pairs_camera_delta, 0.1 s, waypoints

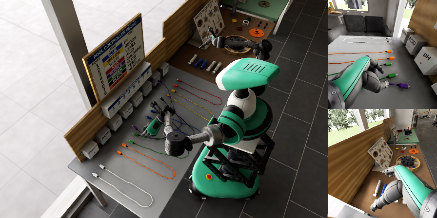R 291 -475 1740, -60 15 79, 52 -67 52, 96, tips 15 -12 123, 21 106 124, 4 106 125, -13 107 122, -28 104 102. L -132 142 1534, -60 31 74, 31 -76 57, 13, tips 15 -27 125, 15 -67 126, 7 -43 74, -10 -41 66, -22 -39 60. Base. Camera 1353, 0 -61 -79

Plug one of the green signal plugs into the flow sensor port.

R: position x=+0 y=+0 z=-1 rotation rx=+0.0 ry=+0.3 rz=+0.0 thumb thumb_x=+0 thumb_y=+0 thumb_z=+0 index index_x=+0 index_y=+0 index_z=+0 middle middle_x=+0 middle_y=+0 middle_z=+0 ring ring_x=+0 ring_y=+0 ring_z=+0 little little_x=+0 little_y=+0 little_z=+0 | L: position x=+0 y=+1 z=+0 rotation rx=+0.1 ry=+0.1 rz=-0.1 grip=-1 thumb thumb_x=+0 thumb_y=+0 thumb_z=+0 index index_x=+0 index_y=+0 index_z=+0 middle middle_x=+0 middle_y=+0 middle_z=+0 ring ring_x=+0 ring_y=+0 ring_z=+0 little little_x=+0 little_y=+0 little_z=+0 | base forward=+0 left=+0 turn_left=+0.0
